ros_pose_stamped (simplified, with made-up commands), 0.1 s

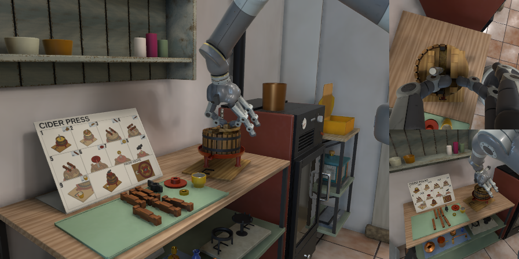R 665 1 163, 10 -39 -91, -95 -31 3, 9, tips 0 -18 158, 30 95 176, 0 14 161, -30 96 176. Camera -27 891 381, 68 -70 -20, -72 -70 0
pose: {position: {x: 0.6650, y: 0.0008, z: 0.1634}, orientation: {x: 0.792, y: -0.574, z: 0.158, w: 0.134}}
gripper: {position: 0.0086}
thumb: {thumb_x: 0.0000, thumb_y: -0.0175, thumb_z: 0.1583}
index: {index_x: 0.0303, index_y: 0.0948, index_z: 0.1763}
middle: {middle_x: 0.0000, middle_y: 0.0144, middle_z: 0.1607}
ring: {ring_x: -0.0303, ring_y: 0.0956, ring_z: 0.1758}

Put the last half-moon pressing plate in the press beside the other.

pose: {position: {x: 0.6689, y: 0.0035, z: 0.1601}, orientation: {x: 0.793, y: -0.573, z: 0.160, w: 0.134}}
gripper: {position: 0.0000}
thumb: {thumb_x: 0.0000, thumb_y: -0.0025, thumb_z: 0.1492}
index: {index_x: 0.0303, index_y: 0.0947, index_z: 0.1764}
middle: {middle_x: 0.0000, middle_y: -0.0095, middle_z: 0.1455}
ring: {ring_x: -0.0303, ring_y: 0.0953, ring_z: 0.1759}
